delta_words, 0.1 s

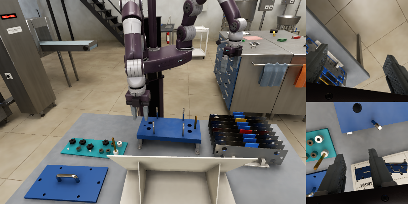R -75 449 614, 2 100 0, 99 -2 -16, 40. L 419 366 939, 0 100 0, 84 0 54, 94. Base. Camera 651, -2 52 85, 100 4 0

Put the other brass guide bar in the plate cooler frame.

R left 65 down 3 near 15 tipleft 1 L right 0
